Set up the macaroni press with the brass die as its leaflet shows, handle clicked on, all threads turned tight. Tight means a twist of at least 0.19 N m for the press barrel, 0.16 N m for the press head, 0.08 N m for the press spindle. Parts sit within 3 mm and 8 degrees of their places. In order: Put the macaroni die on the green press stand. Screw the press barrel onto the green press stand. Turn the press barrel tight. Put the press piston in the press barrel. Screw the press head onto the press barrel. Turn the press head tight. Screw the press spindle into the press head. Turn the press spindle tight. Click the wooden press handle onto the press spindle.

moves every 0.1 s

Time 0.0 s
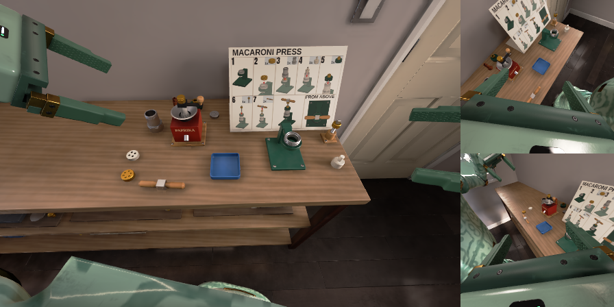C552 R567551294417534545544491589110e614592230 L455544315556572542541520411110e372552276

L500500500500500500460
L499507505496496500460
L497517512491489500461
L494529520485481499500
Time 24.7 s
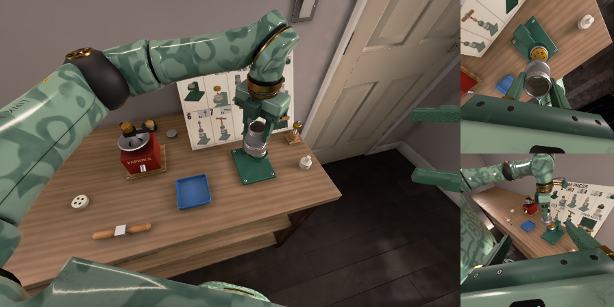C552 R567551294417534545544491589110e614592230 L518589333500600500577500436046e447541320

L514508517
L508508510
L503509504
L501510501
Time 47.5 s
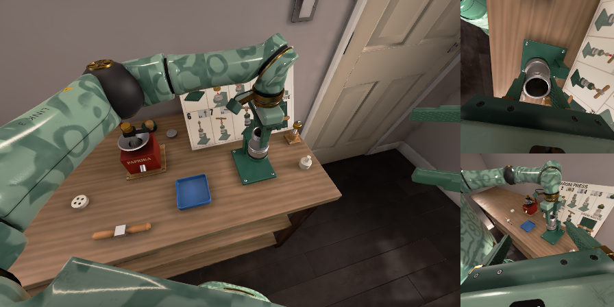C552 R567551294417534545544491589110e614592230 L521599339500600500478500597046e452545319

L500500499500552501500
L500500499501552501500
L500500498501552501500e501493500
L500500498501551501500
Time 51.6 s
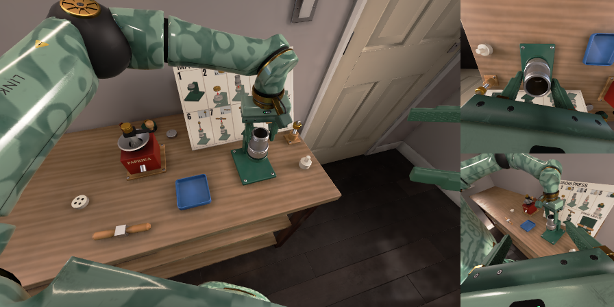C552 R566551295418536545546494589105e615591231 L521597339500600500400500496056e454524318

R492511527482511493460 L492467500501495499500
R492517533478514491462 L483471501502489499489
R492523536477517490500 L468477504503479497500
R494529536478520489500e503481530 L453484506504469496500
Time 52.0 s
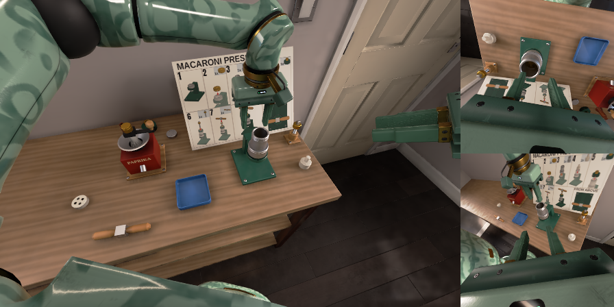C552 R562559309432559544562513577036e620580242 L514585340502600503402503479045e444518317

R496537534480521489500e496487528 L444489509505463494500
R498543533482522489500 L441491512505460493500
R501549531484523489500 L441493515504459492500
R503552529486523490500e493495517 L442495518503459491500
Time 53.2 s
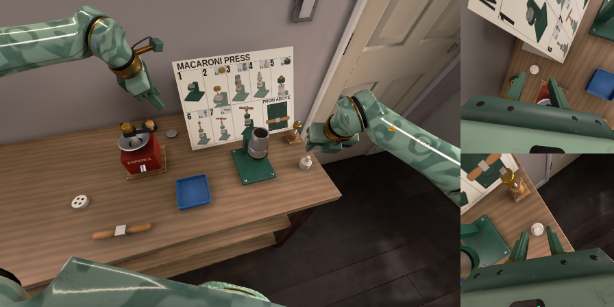C552 R565614342502594534599501490036e611567269 L445589370518593533543523413045e387532298

R501505502500503498500e498498504 L460533529500472486500
L462536528500475487500
L465537526500478488500
L469537524500480489500
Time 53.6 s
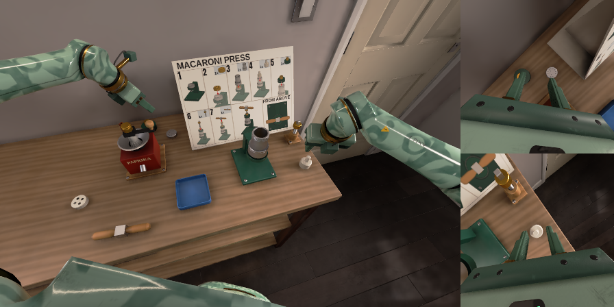C552 R565615343505594534599499487036e611567270 L428605382521589540577510437045e385541296

L475533519501484491500
L482527515501488493500
L489518510500493495500
L494511506500496497500
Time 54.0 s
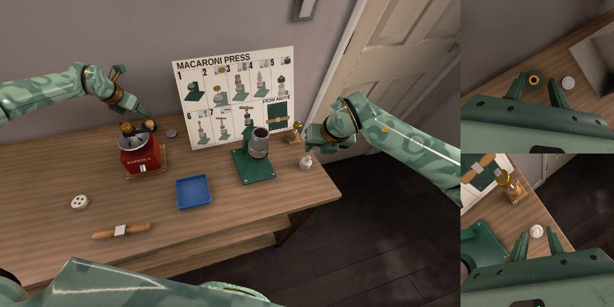C552 R565615343505594534599499487036e611567270 L419617389523587544588500453045e388548298

L498505502501498499500
L500501500
hold
hold
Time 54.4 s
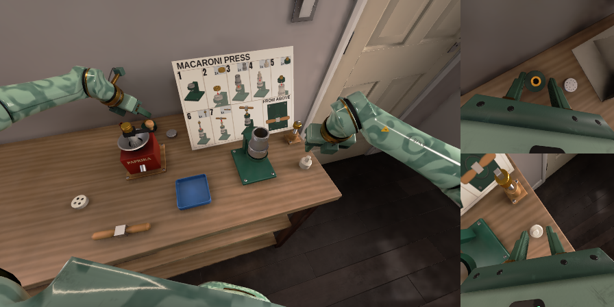C552 R565615343505594534599499487036e611567270 L418618390523586545589500454045e388549298

R497509500e498501500
R494517499e497501501
R495518499e498500502
R499515499e500498501
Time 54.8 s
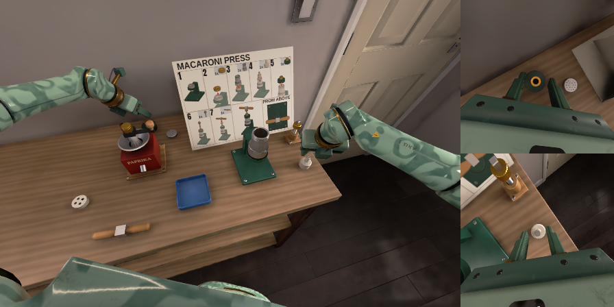C552 R564621343505594534599499487036e610567270 L418618390523586545589500454045e388549298

R500510500e501497501
R501506499e501497501
hold
hold
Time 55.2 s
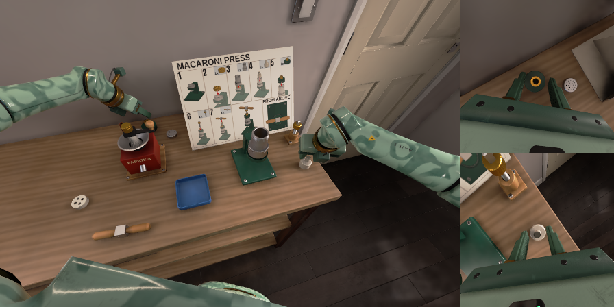C552 R564624342505594534599500487036e610566271 L418618390523586545589500454045e388549298

hold
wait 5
R500499499500500500464
hold
hold
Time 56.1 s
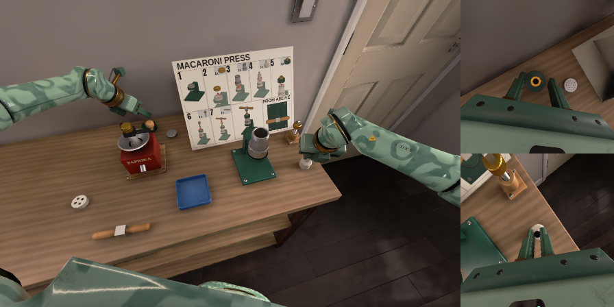C552 R564624342505594534599500487012e610566270 L418618390523586545589500454045e388549298

hold
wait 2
R499485499e504486503
R496470498500498500500e507476505
R488457492500494500500e507473505
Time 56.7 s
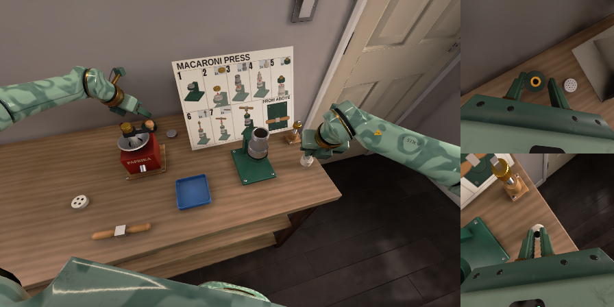C552 R563618342504594534599500489012e611561272 L418618390523586545589500454045e388549298

R479451487499490500500
R472448485499488501500
R466449484499488501500
R463450485499489500500
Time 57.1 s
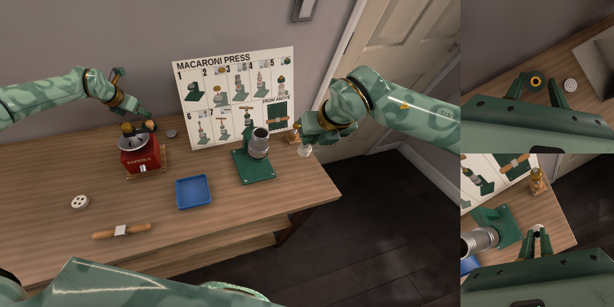C552 R552597336498594534600500505012e612549275 L418618390523586545589500454045e388549298

R461451486499490500500
R459455487499490500500
R459460488500490500500
R463470490500491500500
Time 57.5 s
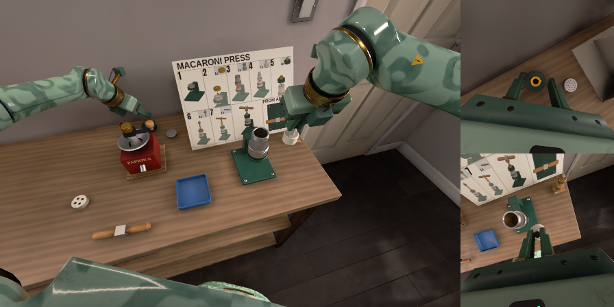C552 R535578330494594533598499520012e604538283 L418618390523586545589500454045e388549298

R468481493501491501500
R476491496501493501500
R485497498500496500500
R493499499500498500500
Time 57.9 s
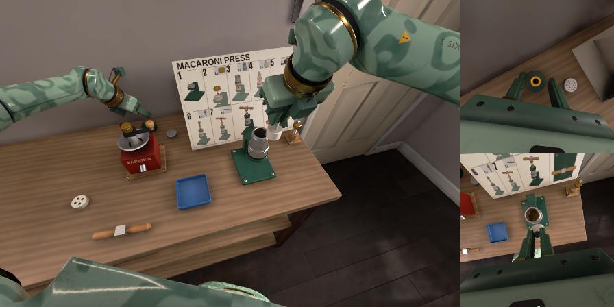C552 R525573328490594533595499530012e597534287 L418618390523586545589500454045e388549298

hold
hold
hold
hold
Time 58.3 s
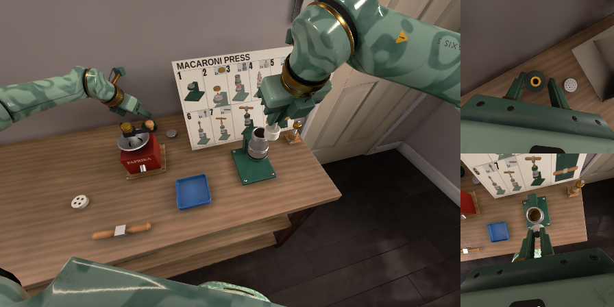C552 R524572328490594533595500531012e597534287 L418618390523586545589500454045e388549298

R495504510
R491508521
R489510523
R491511519
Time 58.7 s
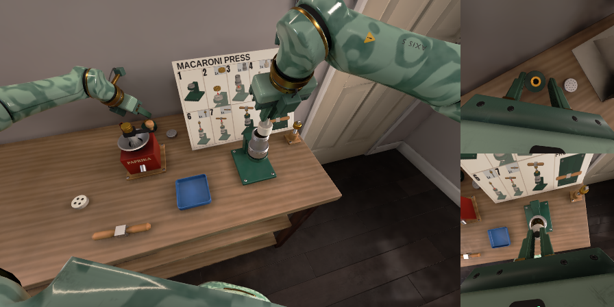C552 R521576335490594532595500530012e592536289 L418618390523586545589500454045e388549298

R495513511
R499515504
R500516501
R500516500
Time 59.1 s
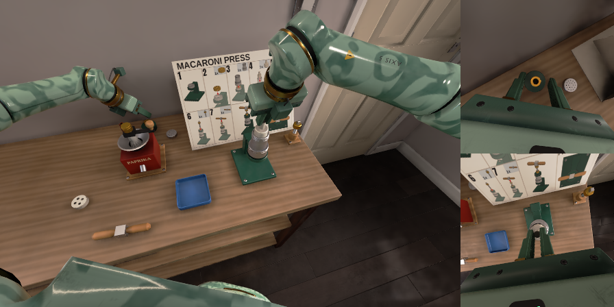C552 R519583338490594532595500530012e590540290 L418618390523586545589500454045e388549298

R500516499
R501515499
R501513499
R500510500
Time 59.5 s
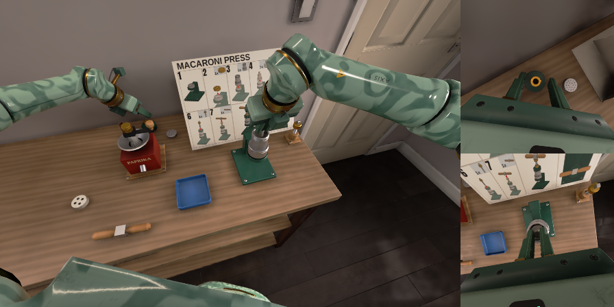C552 R520589338490594533595500530012e591544290 L418618390523586545589500454045e388549298

R500506499
hold
hold
hold
R500499500500500500514
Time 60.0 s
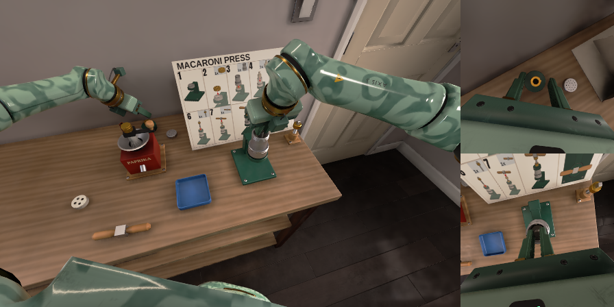C552 R519590338490594533595500530012e591545289 L418618390523586545589500454045e388549298

hold
hold
hold
hold
hold
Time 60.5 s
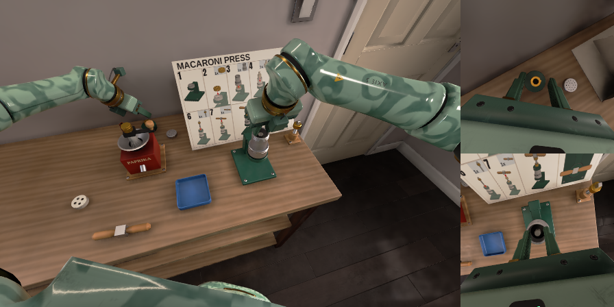C552 R519590338490594533595500530026e591545289 L418618390523586545589500454045e388549298

R501489498 L501508499
R505479496500501500500 L501517499
R514482490500504500500 L501519499
R525491484499507500500 L500517499
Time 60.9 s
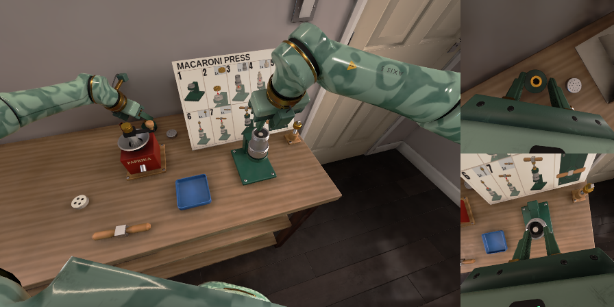C552 R521585337490594533596500529026e594541288 L418623390523587545589500454045e390552299

R537500478499509500500e532504482 L501514499
R546508474500511500500 L500511499
R550514472500512500500 L500508499
R550517473500512500500 L500504499
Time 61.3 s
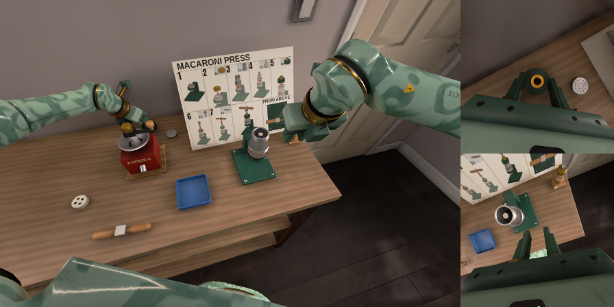C552 R538586328495594534599500515026e609544278 L418629390523586545589500454045e391554299

R547518474499511500500 L500501500
R543517475499510500500
R536515479500508499500
R528512483500506499500
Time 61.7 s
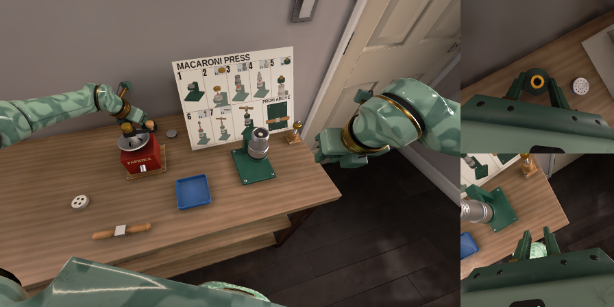C552 R559594316500594535600500498026e623548263 L418630390523586545589500454045e391555300

R519507488
R512504493500502500500
R505502497
hold
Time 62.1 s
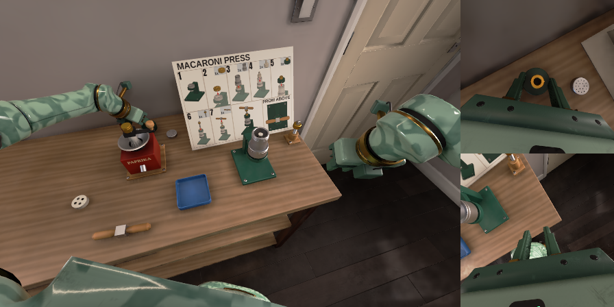C552 R565596313502594535600500495026e626548257 L418630390523586545589500454045e391555300

R500500499
hold
L500499499500500500464
hold
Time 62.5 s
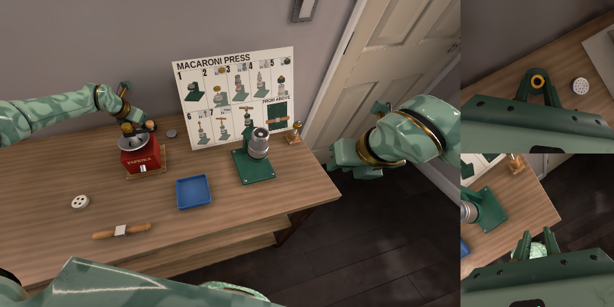C552 R565597313502594535600500495026e626548257 L418630390523586545589500454025e391555300

hold
hold
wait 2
L501485499
L503469496
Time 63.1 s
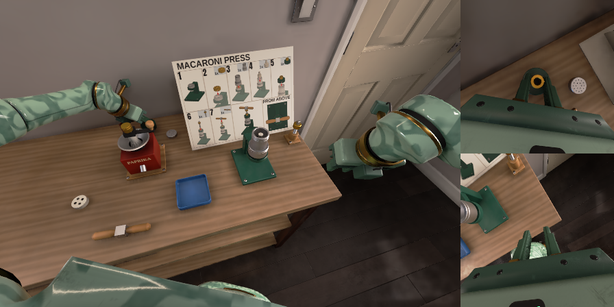C552 R565597313502594534600500495026e626548257 L419626389523586545589500454025e390553299

L509455489500502500500
L517447481500503500500
L523445477500503500500
L527447474499503500500
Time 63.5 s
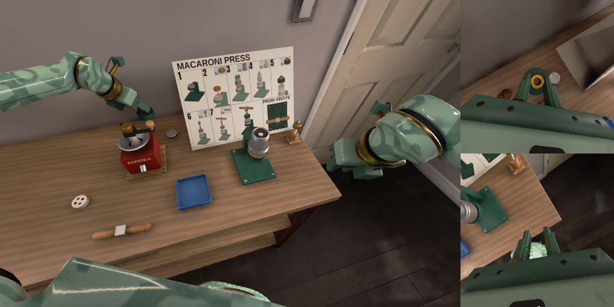C552 R565597313502594535600500495026e626548257 L425607383524586545588501452025e383544294

L531450472499504500500
L534452472499504500500
L539457471499504499500e499483499
L544461470500504499500
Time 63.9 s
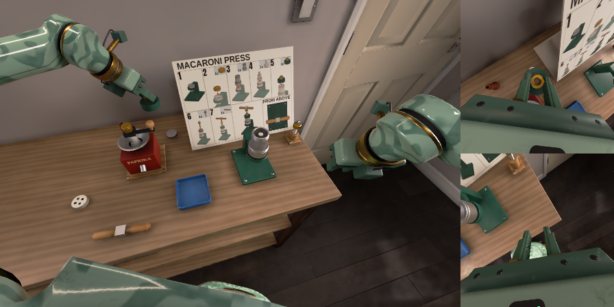C552 R565596313502594534600500495026e626548257 L442584369526587542585500447025e380536291

L548468469500504500500
L552475469499504500500
L555482469499504500500
L557486469500504500500
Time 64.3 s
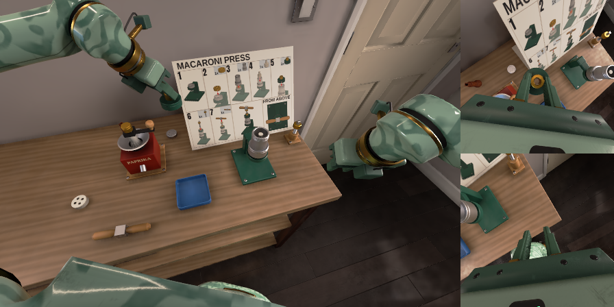C552 R565596313502594535600500495026e626548257 L461575358528587541582500443025e385531296

L557492469500504499500e527488523
L557496470500503499500e532490525
L557500470500503500500e538493527
L557503470500503500500e541494526
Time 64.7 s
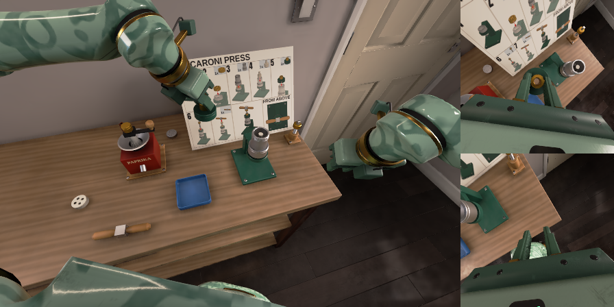C552 R565596313502594534600500495026e626548257 L489574343530587540579501439025e398527307

L555505472500503499500
L552506473
L544506477500502500500
L535506482500502500500
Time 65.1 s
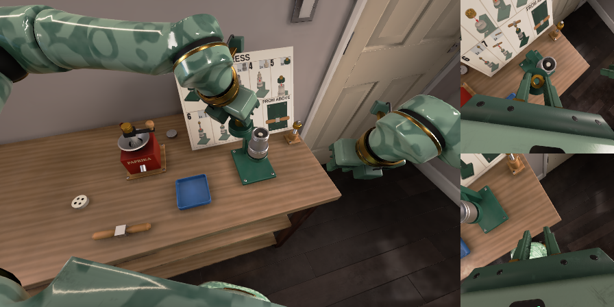C552 R565597313502594534600500495026e626548257 L509577333531587539577501437025e418526316

L523504488
L513502492
L506500496
hold
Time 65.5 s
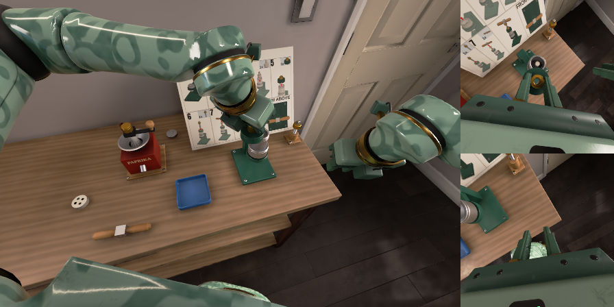C552 R565597313502594535600500495026e626548257 L515578330532587539577500436025e425526318

hold
hold
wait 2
L506503507
L512505515
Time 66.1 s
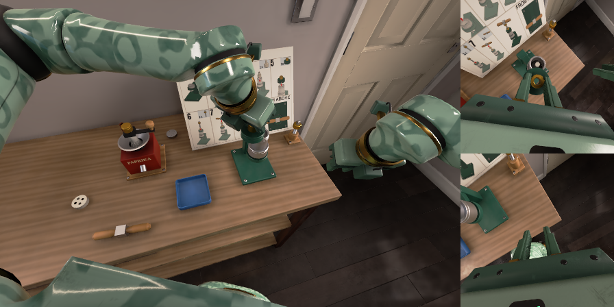C552 R565597313502594535600500495026e626548257 L516578331532587539577500436025e426527318

L515507519
L514507519
L510507513
L506508507
